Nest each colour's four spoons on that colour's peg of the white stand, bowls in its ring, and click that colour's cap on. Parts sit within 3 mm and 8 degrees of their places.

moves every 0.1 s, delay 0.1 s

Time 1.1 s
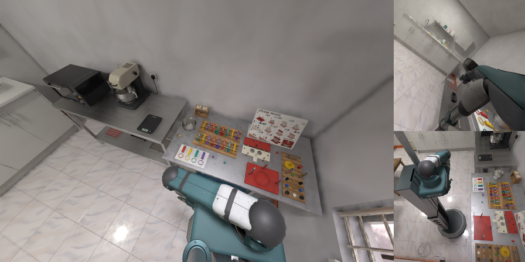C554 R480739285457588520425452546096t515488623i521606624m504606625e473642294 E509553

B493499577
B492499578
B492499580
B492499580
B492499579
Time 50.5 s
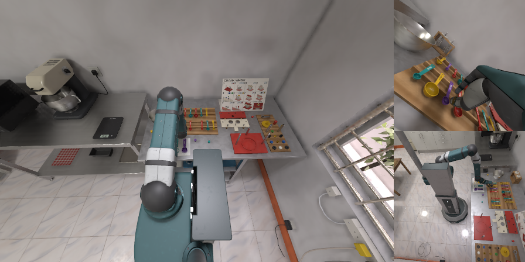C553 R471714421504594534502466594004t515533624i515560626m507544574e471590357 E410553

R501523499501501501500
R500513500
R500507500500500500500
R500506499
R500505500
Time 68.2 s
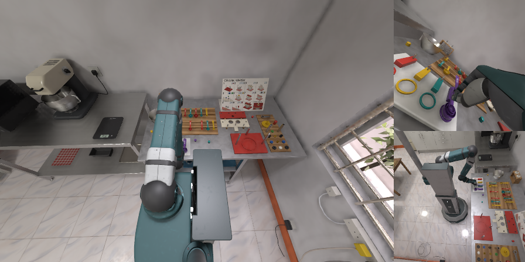C553 R468710372501592539506461592000t516542624i517553625m506544567e471590357 E410553

R500500500 B482500503
B478500504
B485500503
hold
hold
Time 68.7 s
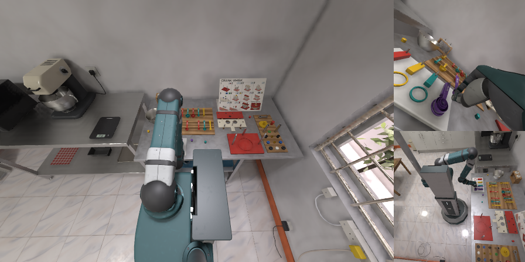C553 R467710372501592539506461592000t516542624i517553625m506544567e470590357 E410553

hold
hold
hold
hold
hold
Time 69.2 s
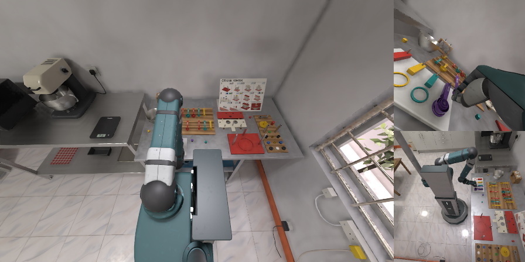C553 R468710372501592539506461592000t516542624i517553625m506544567e471590357 E410553

hold
R500508500495500500500
R500515501491500501500
R500512501
R501507500498500500500
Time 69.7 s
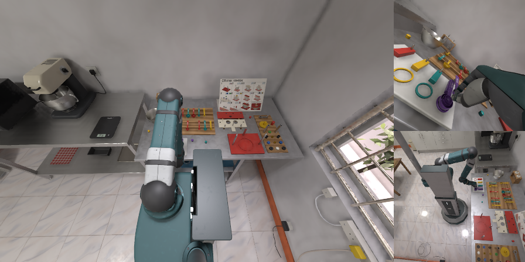C553 R467714372500595532506469595000t516542624i517553625m506544567e470590357 E410553

R500507500
R500508500
R500508500
R500506500
hold
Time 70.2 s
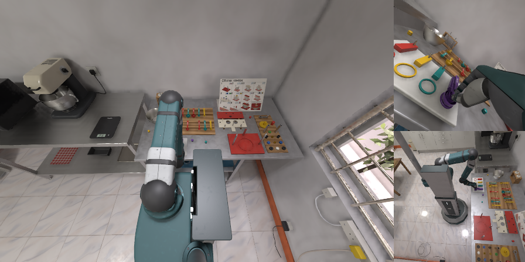C553 R468718372501595531506469595000t516542624i517553625m506544567e471594358 E410553

hold
R500500500
hold
Rt501508497i501492497
Rt500503499i500497499
Rt500499500i500501500
Rt500496500i500504500
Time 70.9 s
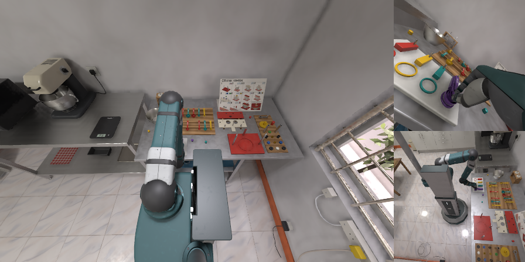C553 R468718372501595531506469595000t516541624i516553625m506544567e471594358 E410553

Rt501495500i500505500
Rt500496500
Rt500497500i499504500m500500502
Rt499498500
Rt499498500m500500502
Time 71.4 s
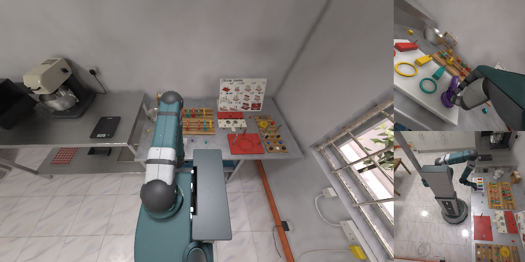C553 R468718372501595531506469595001t516535624i516559625m506544568e471594358 E410553

Rm500500502
Ri500501500m500500502
Rm500500502
Rm500500502
Rm500500502
R500499500m500500502
R500493500m500500502
R500486502m500500502
R501480514
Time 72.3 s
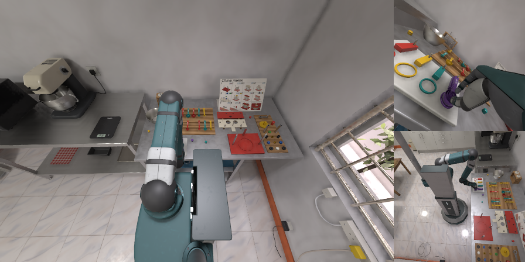C553 R468716372501595531506469595003t515534624i516560625m506544573e471590357 E410553

R503479528
R505487541499500499500
R506496549
R506501552499500499500
R506502552
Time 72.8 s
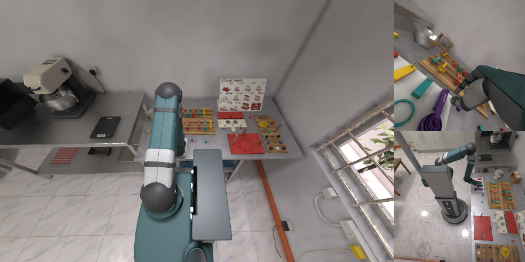C553 R470710392502595530506470595003t515534624i516560625m506544574e471580353 E410553

R506502552499500500500
R505502552499500500500
R505501552499500499500
R506501552
R506502552499500499500
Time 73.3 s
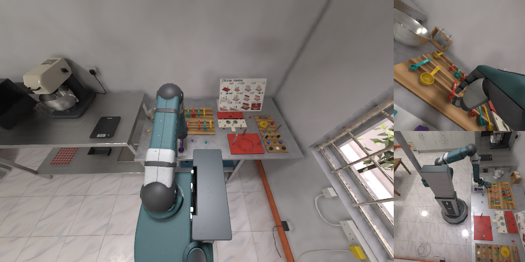C553 R473711421503596528506472596003t515534624i516560625m506544574e472585355 E410553

R506502552
R506502552
R506502552500500500500
R505502551499500500500
R505502548
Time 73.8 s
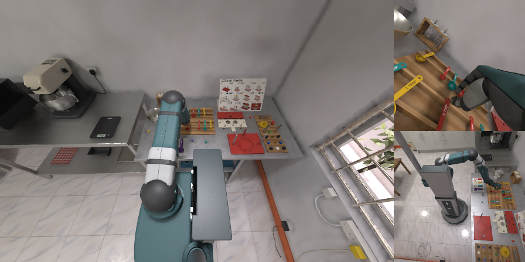C553 R476713449503597526506474596003t515534624i516560625m506544574e473598359 E410553

R503501529
R501500509
hold
hold
hold
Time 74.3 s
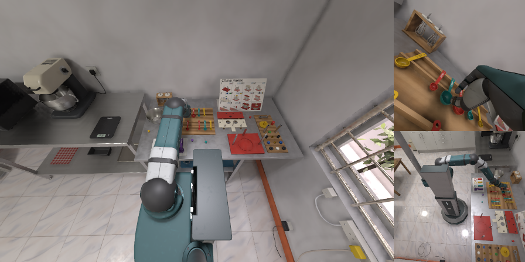C553 R478713460504597525506474597003t515534624i516560625m506544574e473603360 E410553

hold
R500501500
hold
hold
hold
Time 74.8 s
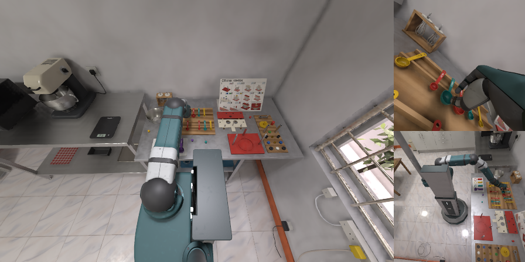C553 R478713460504597526506474596003t515534624i516560625m506544574e473604360 E410553

R500515500500499499500
R500527500
R500524500
R500514500
R500508500
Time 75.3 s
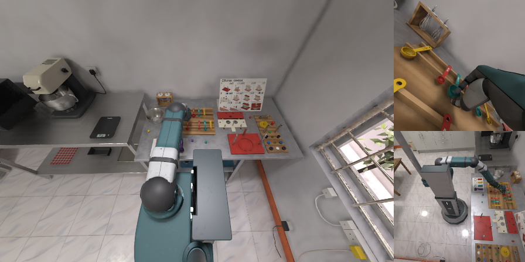C553 R478723460504597525505474597003t515534624i516560625m506544574e473612361 E410553

R500507499
R500504500
hold
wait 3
Rt500503500i500497500
hold
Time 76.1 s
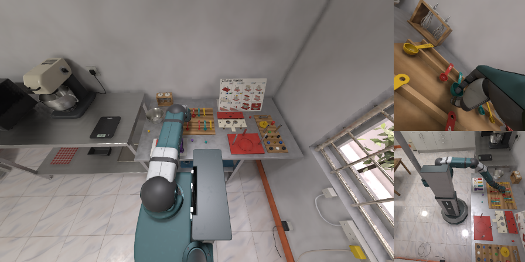C553 R478724460504597526505474597002t515534624i516560625m506544574e473614361 E410553

Rt500503500i500497500
Rt500503500i500496500
Rt500503500
Ri501496500
Rt500503500i501496500
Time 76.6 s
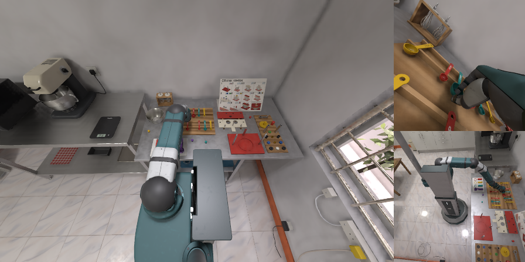C553 R478724460504597526505474597000t515539624i516555625m506544574e473614361 E410553

Rt500503500i501496500
Rt500501500i500499500
Rt500504499i500496498
Rt500508497i501491496m500500497
Rt501512495i502488495
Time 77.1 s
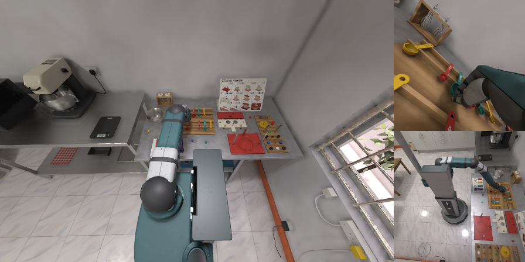C553 R478724460504597526505474597000t515540624i517552625m506544573e473614361 E410553

Rm500500497
Rt502511496
Rt502510496
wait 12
R500495500
R500490499
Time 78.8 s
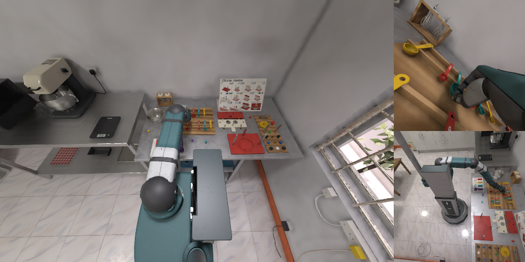C553 R478724460504597525505474597000t516541623i517552625m507544571e473613361 E410553

R500483497
R500477491
R500480475
R500486460500501500500
R501493452501501501500
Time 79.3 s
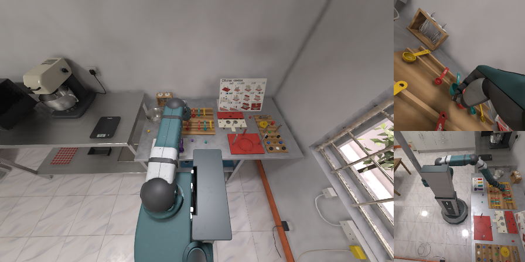C553 R478715452504596526505474596000t516541623i517552625m507544571e473598359 E410553

R501498449
R500500448500501500500
R500500448500501500500
R501500448500501500500
R501500449500501500500
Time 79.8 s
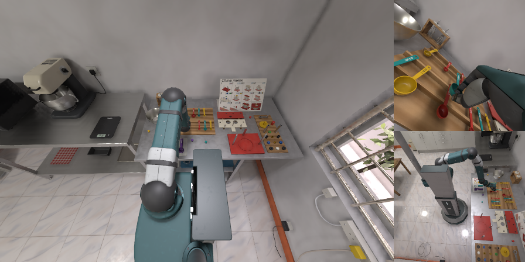C553 R477713424504596528507472596000t516541623i517552625m507544571e474586355 E410553

R500500449500501501500
R500500448500502501500
R500500448501501500500
R500500448501501499500
R501500449
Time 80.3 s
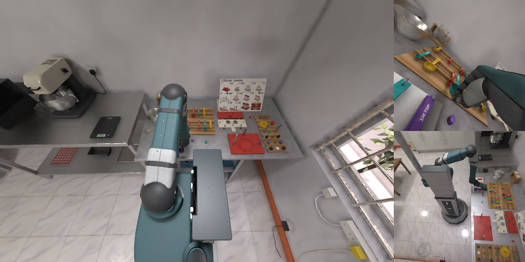C553 R477713396505595529509470595000t516541623i517552625m507544571e476583354 E410553

R501500449500502500500
R500501448
R500501452500501499500
R500500470
hold
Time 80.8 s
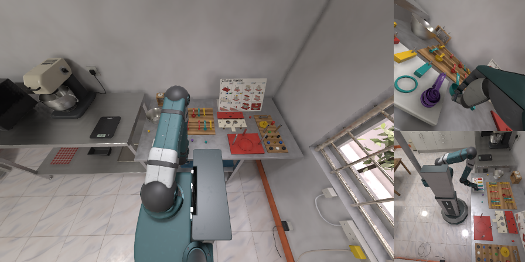C553 R477712370507595530511470595000t516541623i517552625m507544571e478587355 E410553

hold
hold
hold
hold
B504500500
B516500500
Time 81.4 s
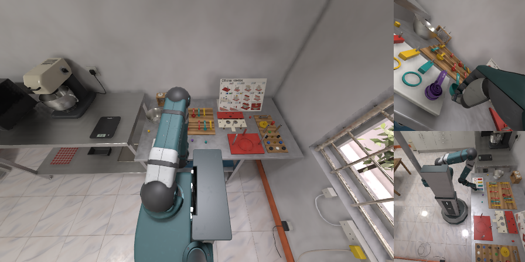C553 R477712369507595530511470595000t516541623i517552625m507544571e478587355 E410553

B532500500
B543500499
B546500499
B541500499
B528500499
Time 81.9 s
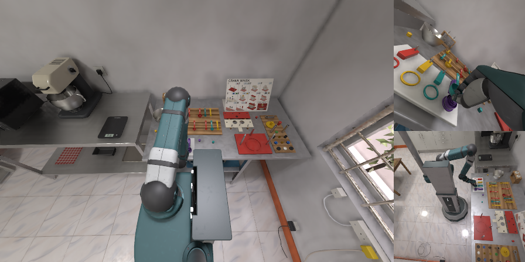C553 R478712369507595530511470595000t516541623i517552625m507544571e477587355 E410553

hold
hold
hold
hold
hold
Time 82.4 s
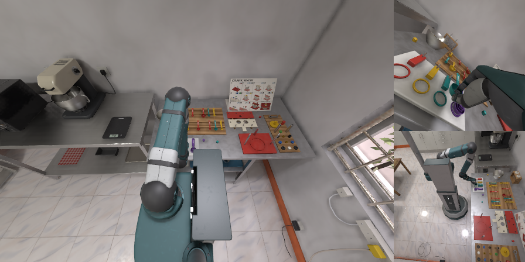C553 R477712369507595529511470595000t516541623i517552625m507544571e478587355 E410553

hold
hold
hold
R499501500
R496508500503497498500
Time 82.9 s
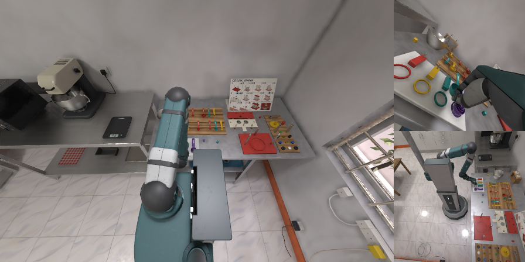C553 R477712369507595529511470595000t516541623i517552625m507544571e478587355 E410553

R493514500505495496500
R494512500
R498508500501499499500
R500509499
R500513500
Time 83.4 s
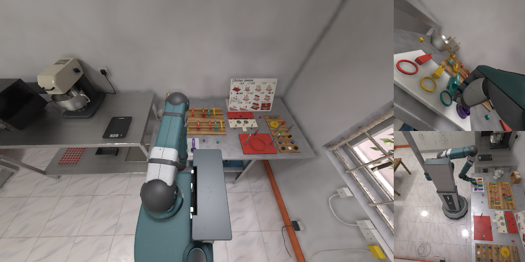C553 R475718369509594534506465594000t516541623i517552625m507544571e477597359 E410553

R500513501
R500510500
R500506499
hold
hold
